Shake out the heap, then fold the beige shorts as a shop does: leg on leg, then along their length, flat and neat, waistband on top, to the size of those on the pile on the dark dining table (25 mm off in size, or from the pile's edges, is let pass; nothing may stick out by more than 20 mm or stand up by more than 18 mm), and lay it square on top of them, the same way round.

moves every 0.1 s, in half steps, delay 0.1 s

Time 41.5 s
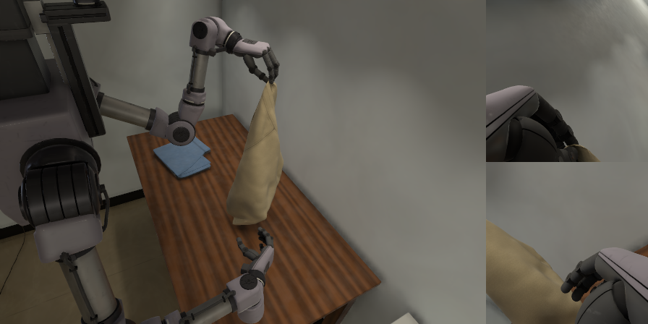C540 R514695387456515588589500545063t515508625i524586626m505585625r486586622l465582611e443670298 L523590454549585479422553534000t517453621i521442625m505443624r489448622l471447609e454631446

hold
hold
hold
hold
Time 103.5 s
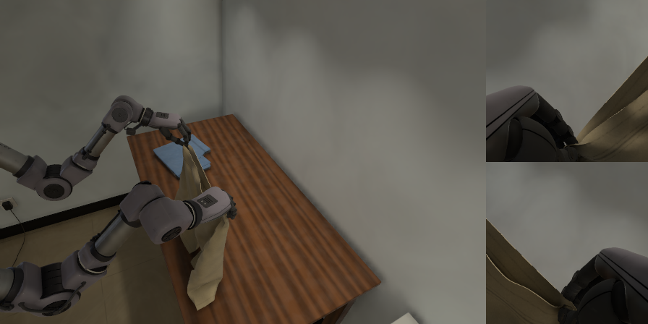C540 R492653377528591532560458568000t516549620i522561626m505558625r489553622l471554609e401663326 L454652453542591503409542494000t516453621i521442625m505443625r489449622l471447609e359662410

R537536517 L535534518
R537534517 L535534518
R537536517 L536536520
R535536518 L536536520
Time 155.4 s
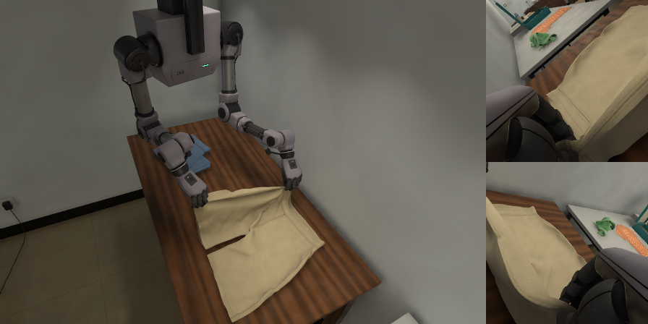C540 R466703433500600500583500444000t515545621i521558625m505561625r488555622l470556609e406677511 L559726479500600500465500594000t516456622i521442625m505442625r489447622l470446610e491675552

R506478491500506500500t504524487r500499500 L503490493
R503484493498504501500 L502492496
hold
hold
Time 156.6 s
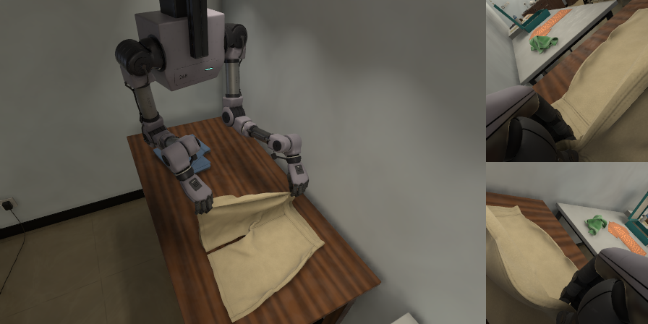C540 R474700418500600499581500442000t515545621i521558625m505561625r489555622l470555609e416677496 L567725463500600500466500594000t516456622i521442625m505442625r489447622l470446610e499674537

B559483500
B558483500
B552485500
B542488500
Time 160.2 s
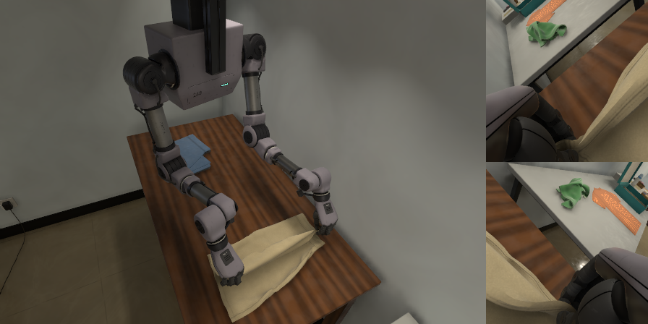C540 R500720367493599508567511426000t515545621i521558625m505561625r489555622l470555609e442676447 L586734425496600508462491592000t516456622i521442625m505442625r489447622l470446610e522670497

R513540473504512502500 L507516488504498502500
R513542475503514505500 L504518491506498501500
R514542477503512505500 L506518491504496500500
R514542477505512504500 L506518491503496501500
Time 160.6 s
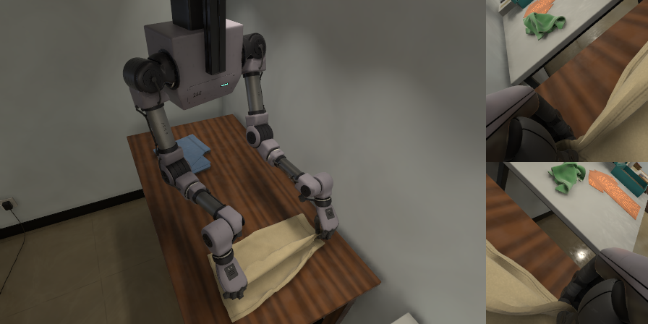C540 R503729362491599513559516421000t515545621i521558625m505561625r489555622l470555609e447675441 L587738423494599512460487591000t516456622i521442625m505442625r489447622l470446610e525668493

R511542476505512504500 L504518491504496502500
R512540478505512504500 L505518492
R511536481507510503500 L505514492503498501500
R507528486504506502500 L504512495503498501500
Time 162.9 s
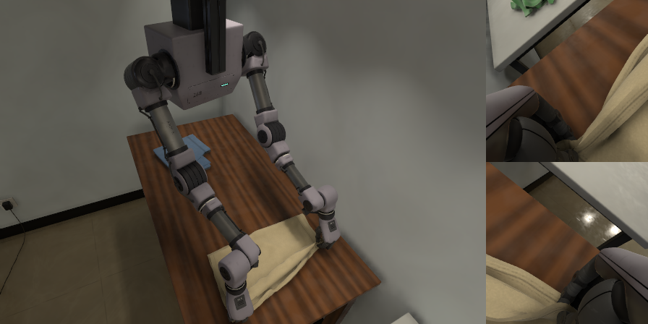C540 R507746354483592535542539418000t515545621i521558625m505561625r489555622l470555609e463662420 L588746419489596524457473586000t516456622i521442625m505443625r489447622l470446610e535658482

L501502497501500502500m500509496
L498502501501500502500i498519492
hold
hold
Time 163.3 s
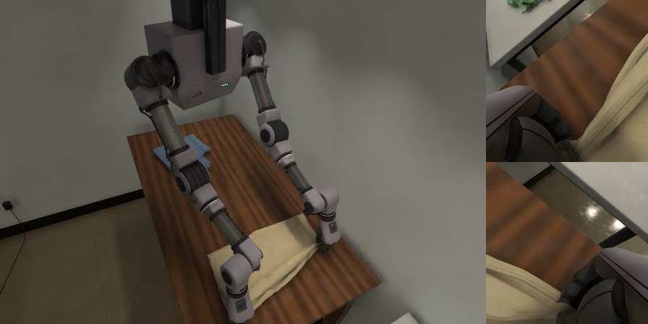C540 R507747354481591538541542419000t515545621i521558625m505561625r489555622l470555609e466659417 L588747419487596526457471586000t516456622i521442625m505443625r489448622l471447610e537656480

Ll500501500
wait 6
Rt504524488i499484494m500491496
Rt503515493i499490496m500495497r500504500l499504500 Lt502483492i499513495m500504497r500496500l499495500
Rt501495500i500503499m500504499r499512500l498511500 Lt500504499i500499498m500494499r499489500l497487501
Rt500479502i501512500m500511500r499516500l497515500 Lt499520502i501488500m500488500r499485500l496483500
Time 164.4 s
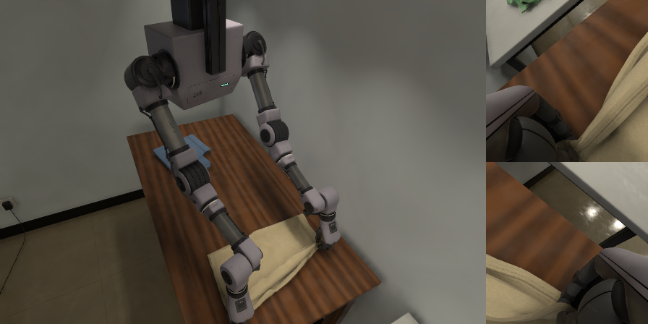C540 R507747354481591538541542419001t515545621i522559624m505562625r488559622l469560609e466659417 L588747419487596526457471586001t516456622i522441625m505441625r488444622l470443610e537656480

Rt500475503i501514501m500511501r499512500 Lt499524502i501486500m500486500r499484500l497488500
Rm500508501r499508500l498508500 Lt499523502i501487501m500490501r499489500
Rt500491501 Lt500509500i500495500l499495499
Rt500498500i500501500 Lt500501500
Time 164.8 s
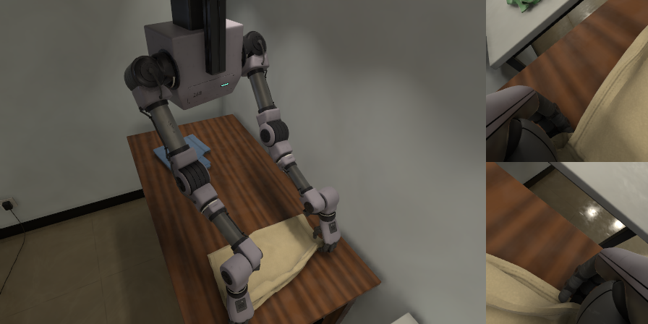C540 R507747354481591538541542419036t515522624i523572625m505572626r487572622l467572610e466659417 L588747419487596526457471586038t515480624i523427625m505428625r487429622l467431610e537656480

Li500501500r500499500
hold
hold
hold
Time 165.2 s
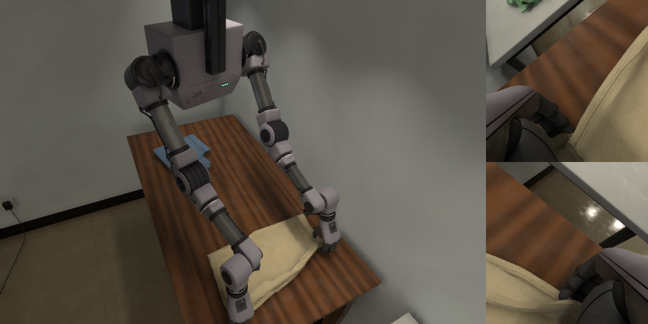C540 R507747354481591538541542419037t515521624i523573625m505573625r487573622l466573610e466659417 L588747419487596526457471586037t515479624i523428625m505427625r487427622l466427609e537656480

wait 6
Rt500499500i500501500m500501500r500501500l500502500 Lt500502500i500498500m500499500r500498500l500498500
R502496499t500495500i500505500m500505500r500505500l499505500 L500496500t500505500i500495500m500495500r500495500l499495500
R502492499t500492500i501507500m500507500r499507500l498507500 L500494500t500508500i501493500m500493500r499493500l498493500
R500490500m500506500 L501492497
R500490500 L501490497i500497500
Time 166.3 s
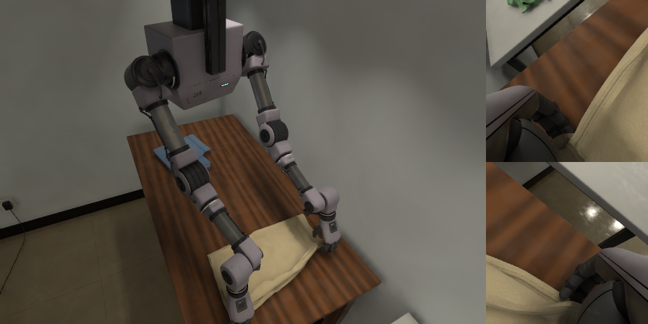C540 R508746354481591538541542419045t515517624i523577625m505577626r487577622l466578610e466660417 L588746419487596526457471586045t515483624i523423625m505423625r487423622l466422609e537656480

R500488500t500499500 L500486500
R502484499i500501500r500501500 L500484500r500499500
R500480500 L500480500
R501472497 L501474497
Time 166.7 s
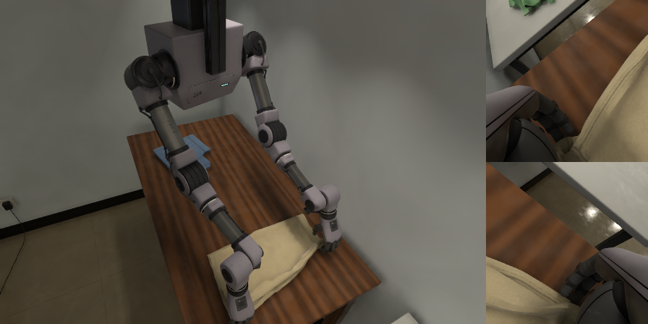C540 R508744354481591538541542419052t515513624i523580625m505580626r486580622l465580610e465661419 L588743419487596526457471586052t515487624i523420625m505420625r486420622l465420609e535658481

R501468497 L501468497
R501466497 L501466497
R501464497 L502464499
R502464496 L503464498
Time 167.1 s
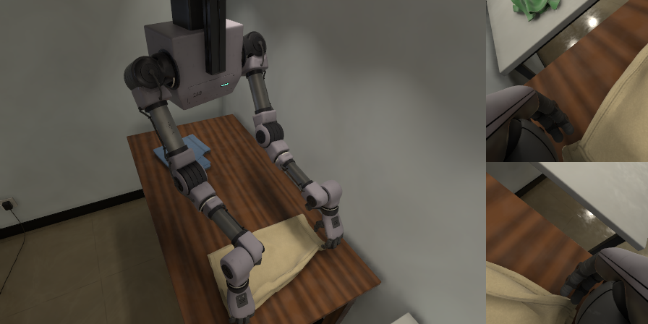C540 R508737353481591538541542419052t515513624i524580625m505580626r486581622l465580610e463662420 L588737419487596526458471586052t515487624i523420625m505420625r486419622l465420609e533659482

R502478499 L502478499
R500492500 L500492500
hold
R500500500
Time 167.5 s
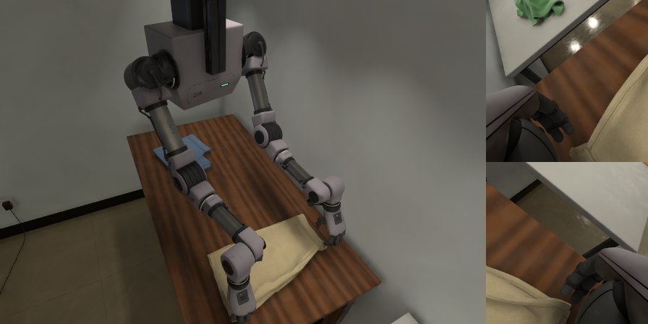C540 R508732353481591538541542419052t515513624i524580625m505580626r486581622l465580610e462663421 L589732418487596526457471586052t515487624i523420625m505420625r486419622l465420609e532660483

Rt500499500i500501500m500501500r500501500l500502500
R500498504500496500500t500495500i500505500m500505500r500505500l499504500
R499496513499492498500t500492500i501508500m500508500r499508500l499505500
R497494521498486497500t500490500i501510500m500510500r499510500l498509499
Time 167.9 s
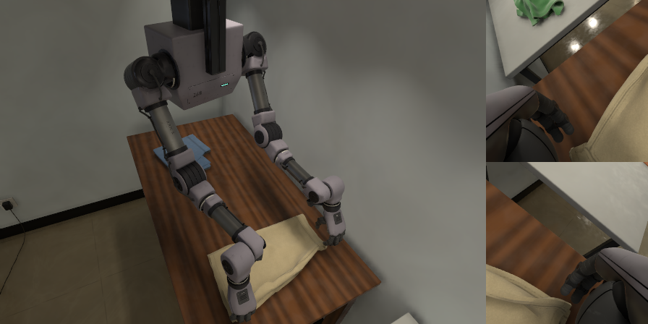C540 R508731354481591537543542420061t515509624i524585625m505585626r486585622l464584610e462664422 L589732418487596526458471586052t515487624i523420625m505420625r486419622l465420609e532660483

R498492527495480496500t500489500i501510500m500511500r499511500l498510498
R498490530495478496500t500489500i501511500m500511500r499511500l498510497
R497490533497478495500t500490500i501509500m500510500r499509500l498507497
R496490531497478495500
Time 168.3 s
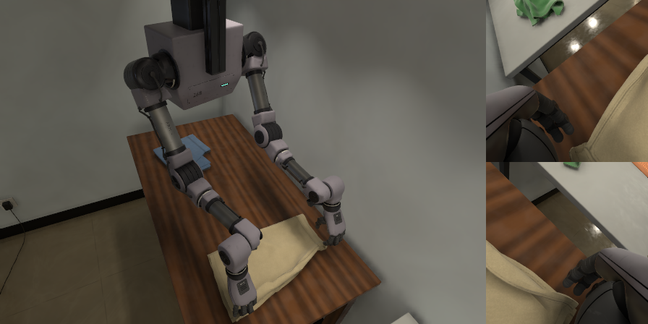C540 R507730359479593531555538425085t515497624i525597626m505597626r485597622l462595607e459667427 L589732418487596526458471586052t515487624i523420625m505420625r486419622l465420609e532660483

R498490530496476493500i500502500
R498490530497476495500
R496490531497478495500
R497490533497478495500
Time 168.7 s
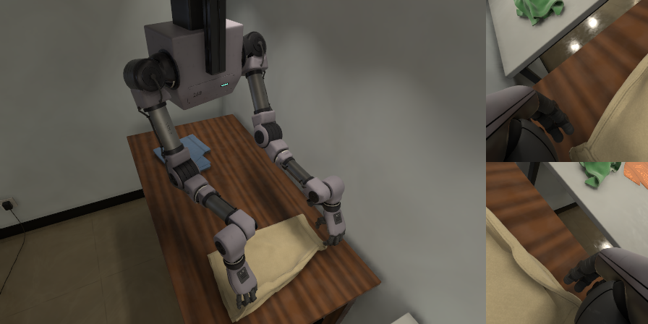C540 R507727366478595523570532436093t515493624i525601625m505601626r484601622l461598605e454672436 L589732418487596526458471586052t515487624i523420625m505420625r486419622l465420609e532660483

R497490533497476495500
R498490530497478495500
R496490531495478496500
R496490531495478496500
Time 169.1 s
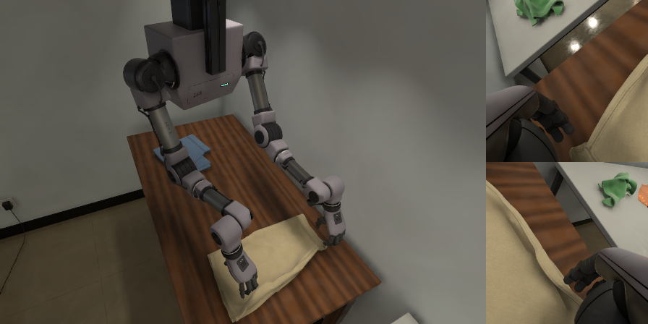C540 R506725373478596516581527448093t515493624i525601625m505601626r484601622l461598605e452674442 L589732418487596526458471586052t515487624i523420625m505420625r486419622l465420609e532660483

R496490531497476495500
R496490531497476495500
R497490528497478495500
R496492524497484495500
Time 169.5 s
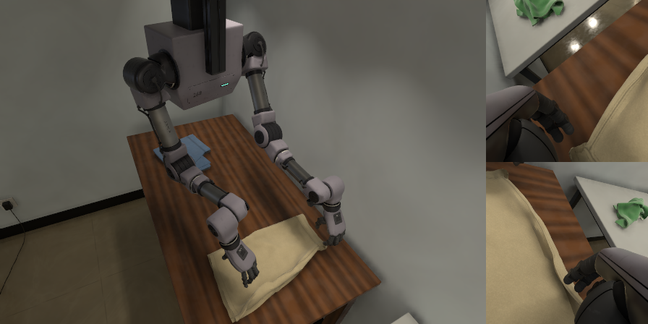C540 R505723379479597510589523461093t515493624i525601625m505601626r484601622l461598605e450675447 L589732418487596526458471586052t515487624i523420625m505420625r486419622l465420609e532660483

R498494515498488497500
R499498510
hold
R500500500
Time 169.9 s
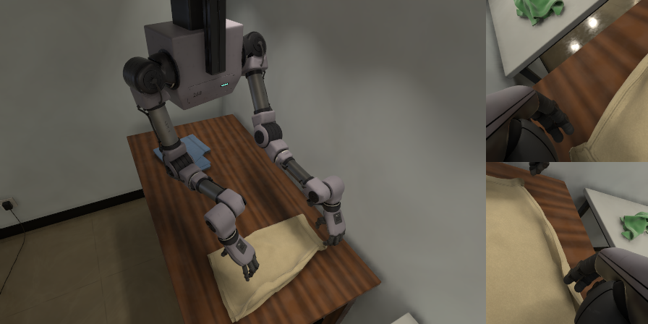C540 R505722382480598507592521467093t515493624i525601625m505601626r484601622l461598605e448676451 L589732418487596526458471586052t515487624i523420625m505420625r486419622l465420609e532660483

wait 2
R501502502
R502504503
R505508504
R506512506499500498500
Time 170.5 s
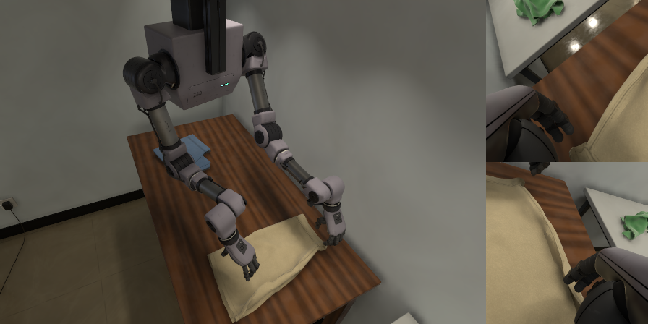C540 R505723382480598507592521467093t515493624i525601625m505601626r484601622l461598605e448676451 L589732418487596526458471586052t515487624i523420625m505420625r486419622l465420609e532660483

R507514507
R507518507501500497500
R509522506
R509522506499500498500
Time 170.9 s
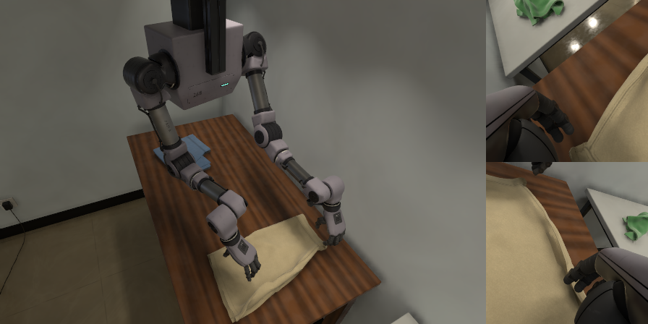C540 R507726383482598507592520467093t515493624i525601625m505601626r484601622l461598605e449675452 L589732418487596526458471586052t515487624i523420625m505420625r486419622l465420609e532660483

R510522508498498497500
R508524509
R507524507499500498500
R508524505499500498500
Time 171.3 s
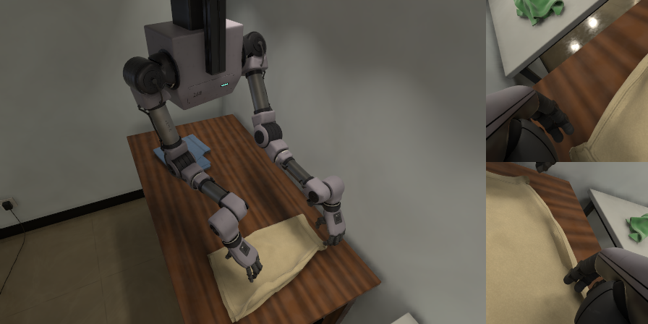C540 R509731385483598506593518467093t515493624i525601625m505601626r484601622l461598605e449675453 L589732418487596526458471586052t515487624i523420625m505420625r486419622l465420609e532660483

R508524505498500497500
R507524503
R505524504501502497500
R506526501500502496500
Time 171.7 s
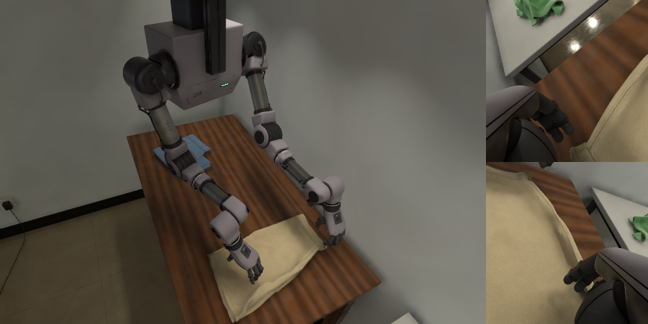C540 R510737386484599506593516467093t515493624i525601625m505601626r484601622l461598605e450675454 L589732418487596526458471586052t515487624i523420625m505420625r486419622l465420609e532660483

R504528500498502497500
R504530500498502497500
R506528498498504497500
R505522497
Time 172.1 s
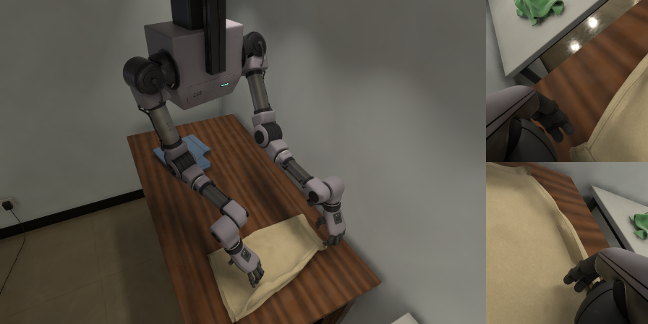C540 R512743386487599505593514465093t515493624i525601625m505601626r484601622l461598605e449675454 L589732418487596526458471586052t515487624i523420625m505420625r486419622l465420609e532660483

R508514495499504498500
R511508491499506498500
R513504487499508498500
R515502483499510498500
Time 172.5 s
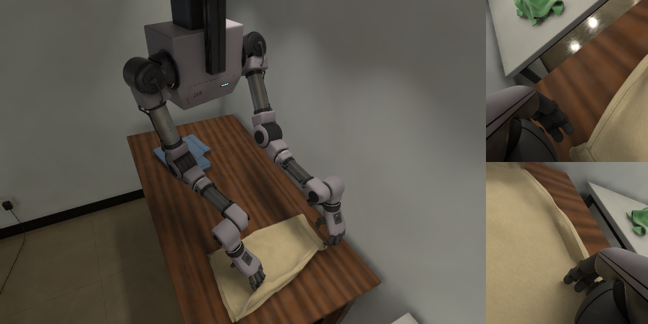C540 R514746384489599505591512462093t515493624i525601625m505601626r484601622l461598605e450675452 L589732418487596526458471586052t515487624i523420625m505420625r486419622l465420609e532660483

R518502477499510498500
R518500477499510498500
R518500477499510498500
R518500479499510498500
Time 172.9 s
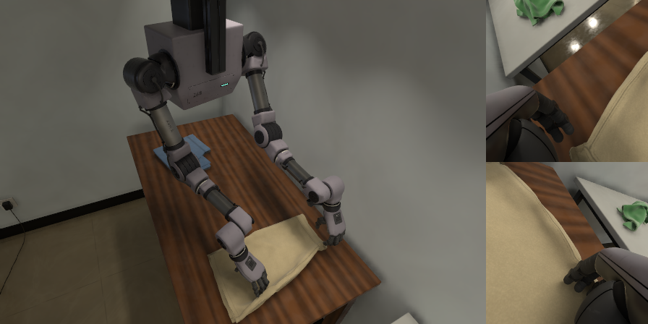C540 R518746379490599505588511454093t515493624i525601625m505601626r484601622l461598605e454674448 L589732418487596526458471586052t515487624i523420625m505420625r486419622l465420609e532660483

R516500480499510498500
R516500480500510500500
R515500479500510500500
R517500478500510500500
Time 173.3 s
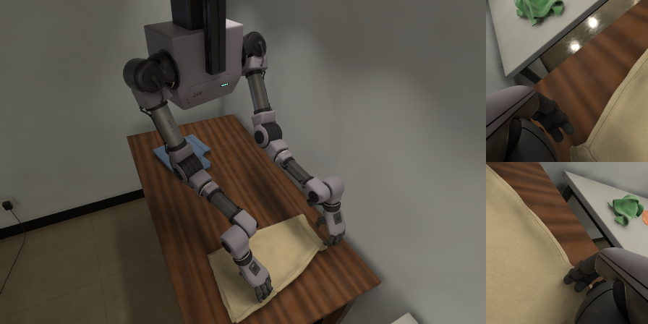C540 R521746375491599506585511448093t515493624i525601625m505601626r484601622l461598605e457672445 L589732418487596526458471586052t515487624i523420625m505420625r486419622l465420609e532660483

R515500479500510500500
R516500480500508500500
R514500481498508501500
R511498481498506501500
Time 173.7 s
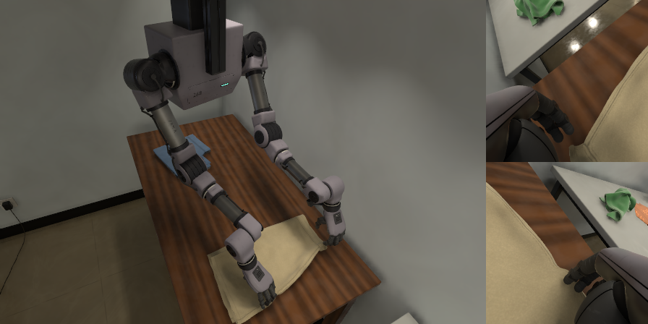C540 R524746371491599507581511442093t515493624i525601625m505601626r484601622l461598605e461670440 L589732418487596526458471586052t515487624i523420625m505420625r486419622l465420609e532660483

R509496485499504498500
R507494486
R505498490500502500500
R505498492
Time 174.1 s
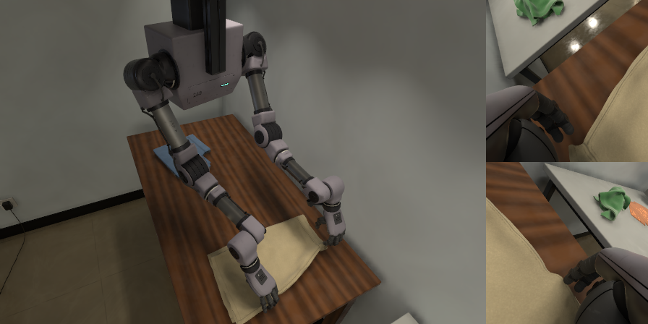C540 R526745367492599506579511440093t515493624i525601625m505601626r484601622l461598605e463668437 L589732418487596526458471586052t515487624i523420625m505420625r486419622l465420609e532660483

R502498496500502500500
hold
hold
hold
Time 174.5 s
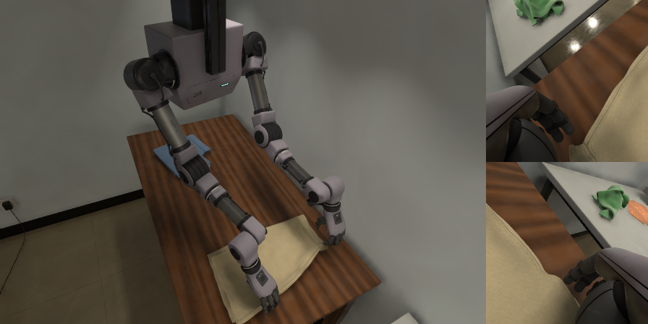C540 R527745367492599507579511439093t515493624i525601625m505601626r484601622l461598605e464668437 L589732418487596526458471586052t515487624i523420625m505420625r486419622l465420609e532660483

R499496498 L499500506t500501500i500498500m500499500r500499500l500498500
R496490498500498500500 L498500511499502498500t500504500i500495500m500495500r500495500l499496501
R493484497501498502500 L494502520496504498500t500508500i501492500m500492500r499492500l499495501
R491478496501496502500 L493502526494504499500t500510500i501490500m500489500r499490500l498491499
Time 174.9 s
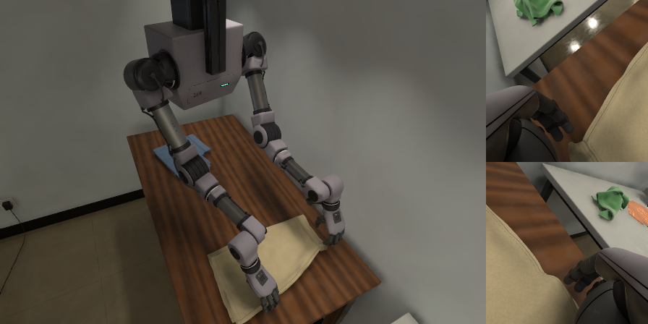C540 R526744366492599506579511440093t515493624i525601625m505601626r484601622l461598605e463668437 L588732420488596526458472586057t515489624i524417625m505417625r486417622l464416610e531661484

R490474495501496502500 L492504531494506499500t500511500i501489500m500489500r499489500l498491497
R487472494501496502500 L493504533494506499500t500511500i501489500m500489500r499489500l498490496
R487470494501496502500 L491504534494506499500t500510500i501491500m500490500r499491500l498493497
R485472495501496502500 L492506529493506497500m500494500
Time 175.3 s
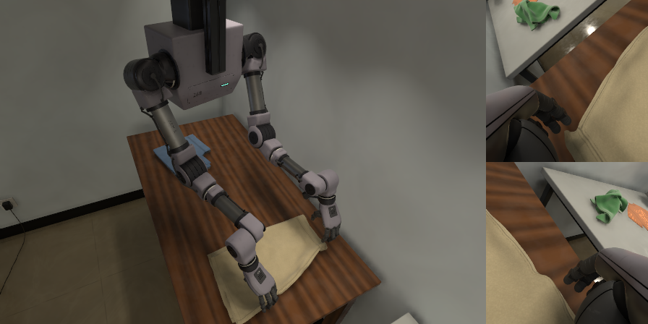C540 R524738365490599507581512442093t515493624i525601625m505601626r484601622l461598605e461669437 L587733426490597522461476589085t515503624i525403626m505403626r485403622l462407608e526666491

R487472494502496503500 L493508526493506497500i500498500
R484472494502496503500t500502500i500498500m500499500r500499500l500499501 L495508525494508499500
R485474495501496502500t500506500i500495500m500496500r500496500l501496502 L497508521494508499500
R485474495502498503500t500509500i499492500m500492500r501492500l501494503 L496508517493506497500
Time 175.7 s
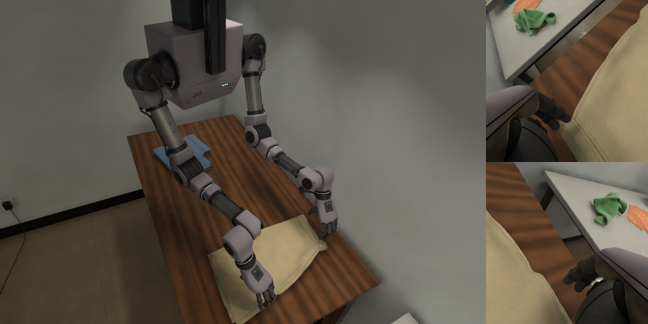C540 R520732364488599507582514445091t515494624i525599626m505601626r484600622l461597606e459670437 L586734432493598518466481592093t515507624i525399625m505399626r484399622l461402605e523670498

R482476495t500510500i499490500m500490500r501490500l502492503 L496510512493506497500
R481474496502498503500t500510500i499490500m500489500r501489500l502491502 L498512508494506499500
R480476498t500505500i500496500m500496500r500496500 L502514506496504498500
R481474500502498503500t500503500i500497500m500495500r500496500 L502520503497502499500
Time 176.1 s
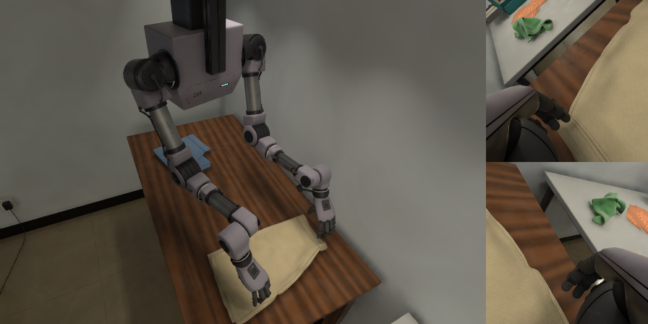C540 R516726363486599508583516446066t515507624i524587626m505588626r486588622l464586609e456671437 L585737434496599513470486594093t515507624i525399625m505399626r484399622l461402605e522672502

R479476501t500506500i500497500m500499500 L501526502497500499500
R477476501502500503500t500501500i500499500r500499500 L502530499497500499500
R475478502504500502500t500504500i500498500m500498500r500499500 L498530501497500499500
R476478503504498502500t500498500i500501500m500499500 L501526502497500499500
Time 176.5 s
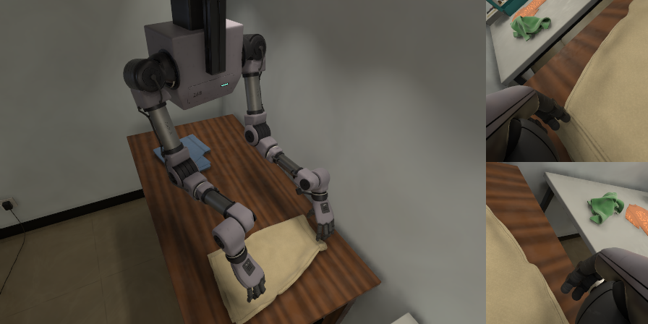C540 R512721364484598510583519447061t515510625i524585626m505587626r486586622l464586609e454672437 L585742434496599512470488595093t515507624i525399625m505399626r484399622l461402605e523672503

R476478503502498503500 L504520500497498499500
R474478504502500503500i500501500 L508514495497496499500
R473480506502500503500 L510508486499496498500
R473480506502498503500 L516506480500496500500
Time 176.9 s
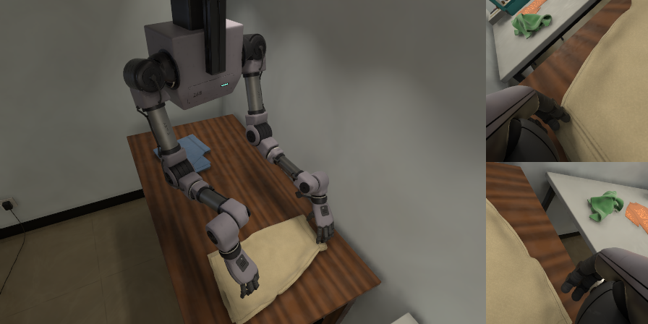C540 R505716365482598511583521448063t515508625i524586626m505586626r486586622l464586609e450673437 L587746433496599510468489594093t515507624i525399625m505399626r484399622l461402605e525671502

R475482506502498503500 L518502479500496500500
R480484506502500503500 L516502485500496500500
R484490505502500503500 L508502490
R488492503 L506502494499498498500
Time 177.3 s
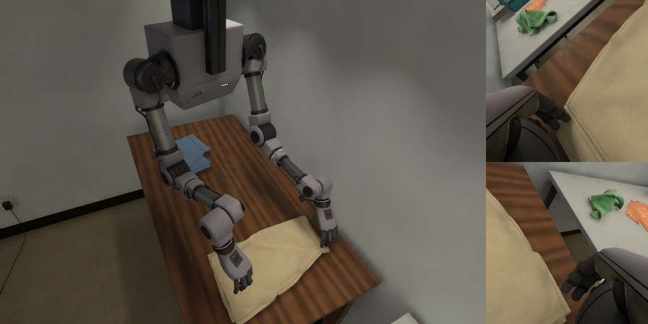C540 R501713366480597512583523449063t515508625i524586626m505586626r486586622l464586609e447674437 L590747430496599510466489593093t515507624i525400626m505399626r484399622l461402605e528670499

L504500495
hold
R500500500
hold
hold
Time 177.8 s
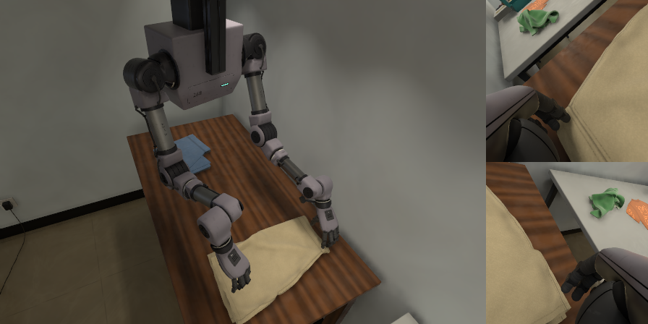C540 R500712366479597512583524449063t515508625i524586626m505586626r486586622l464586609e446674437 L590747429496599509465490593093t515507624i525400626m505399626r484399622l461402605e529669498

hold
hold
L498500501
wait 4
L501504497
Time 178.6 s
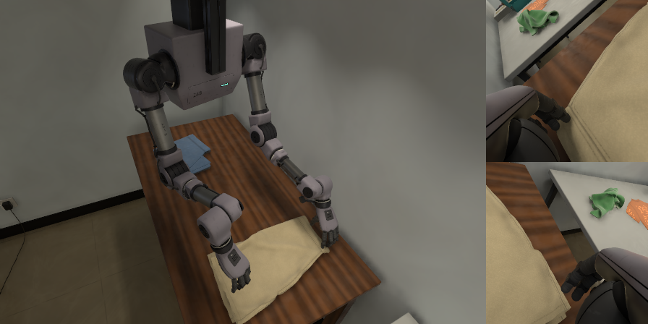C540 R500712366479597512583524449063t515508625i524586626m505586626r486586622l464586609e446674437 L590747429496599509465490593093t515507624i525400626m505399626r484399622l461402605e529669498

L502508496
L503508493
L503508493
L502508496
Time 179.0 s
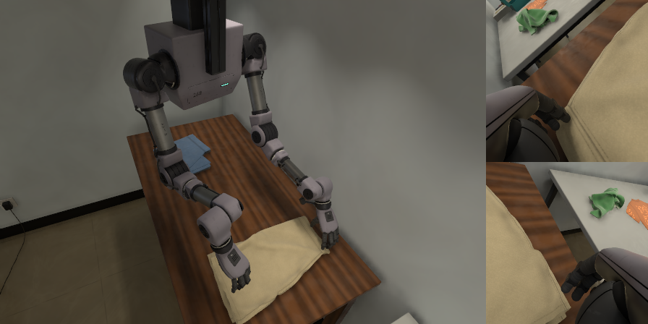C540 R500712366479597512583524449063t515508625i524586626m505586626r486586622l464586609e446674437 L591749428496599510465490593093t515507624i525400626m505399626r484399622l461402605e530668496

L500508500i500499500
L499508503
L499508503
L500508500
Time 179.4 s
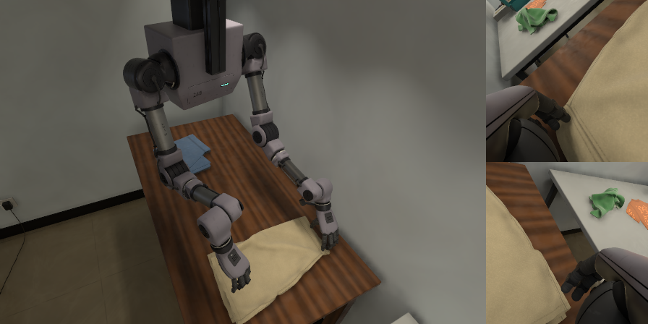C540 R500712366479597512583524449063t515508625i524586626m505586626r486586622l464586609e446674437 L591750428497600509465490593093t515507624i525399626m505399625r484399622l461402605e531668496

hold
Lm500499500
L498506504
L498508504
hold
Li500499499m500498500
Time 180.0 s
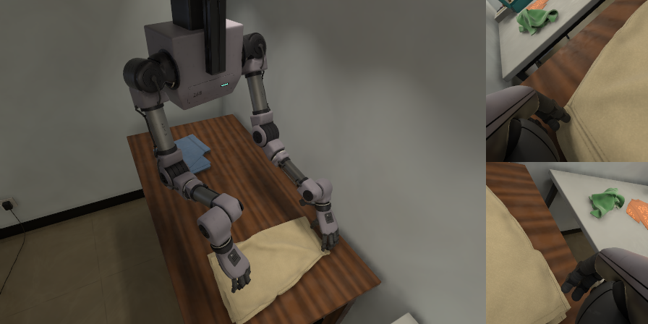C540 R500712366479597512583524449063t515508625i524586626m505586626r486586622l464586609e446674437 L591750428497600508465491593093t515507624i525400626m505400625r484399622l461402605e531668496

L498506504
Li500498499
hold
hold
L498492501
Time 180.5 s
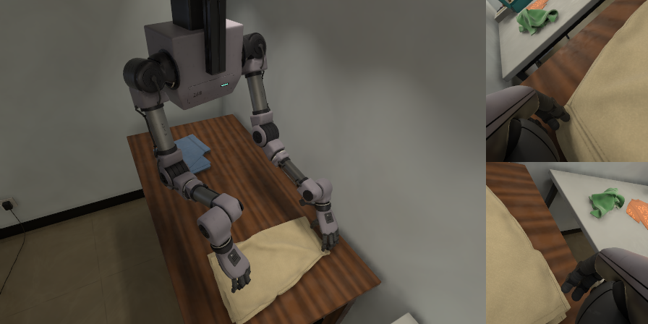C540 R500712366479597512583524449063t515508625i524586626m505586626r486586622l464586609e446674437 L591750428497600508465491593094t515507624i526399625m505399625r484399622l461402605e531668496

L498482504t500497500i500503500m500502500r500501500l500501501
L498468501504500502500t500494500i499507500m500506500r500504500l501504502
L500458500506504501500t500491500i499510500m500510500r501507500l501506503
L500452500506508501500t500490500i499511500m500511500r501510500l502508503
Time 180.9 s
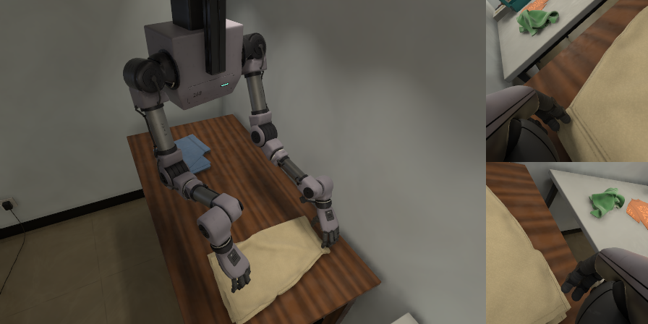C540 R500712366479597512583524449063t515508625i524586626m505586626r486586622l464586609e446674437 L590745428496599510466489593085t515503624i525404625m505402625r485402622l462404606e529669497

L497452502507510503500t500495500i499507500m500510500r501511500l502509502
L492452505509510504500t500494500i499506500m500505500r500504500
L490452506509510504500t500493500i500504500m500501500r500504500
L488456510509512504500t501480499i499510500m500503500
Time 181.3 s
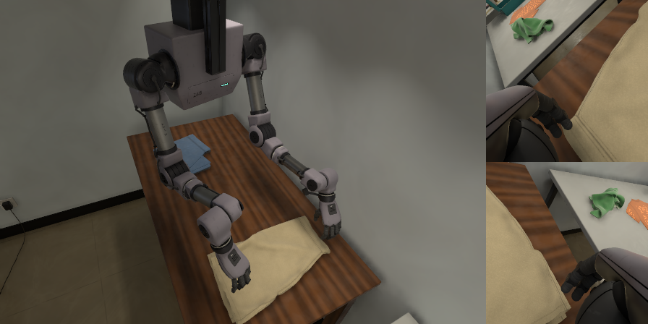C540 R500712366479597512583524449063t515508625i524586626m505586626r486586622l464586609e446674437 L589735429496599516473484595066t515494624i524413625m505413625r486412622l464414609e528669497

L488456515509512504500t500499500i500500501m500502500
L485456517509512504500
L484456515508510502500
L485464514507508503500
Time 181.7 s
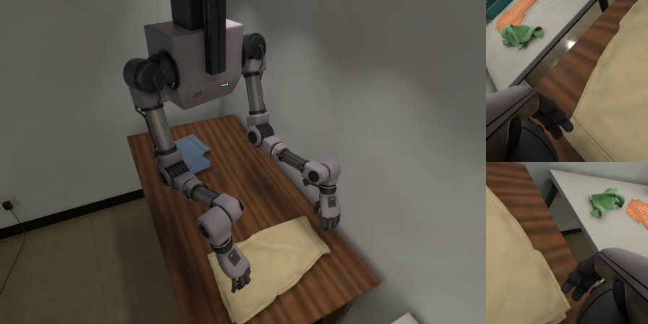C540 R500712366479597512583524449063t515508625i524586626m505586626r486586622l464586609e446674437 L586725433496597522481477596060t515490624i524415626m505415625r486414622l464415609e526669497

L489474512507506503500
L493486507504504502500
hold
hold
